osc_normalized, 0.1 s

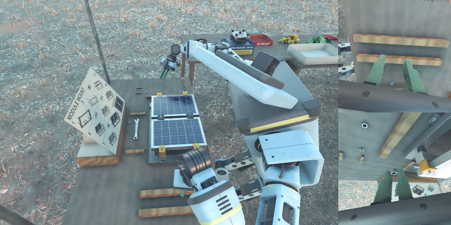R 568 -483 953, 41 50 -77, -77 63 0, 12. L 365 331 989, 1 0 -100, 100 1 1, 34. Base. Camera 405 607 1643, 8 -72 -69, -99 -10 0

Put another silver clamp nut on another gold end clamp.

[-0.004, 0.150, 0.018, 0.004, -0.005, 0.051, 1.00, 0.000, 0.000, 0.000, 0.000, 0.000, 0.000, 0.38, 0.000, 0.000, 0.000]
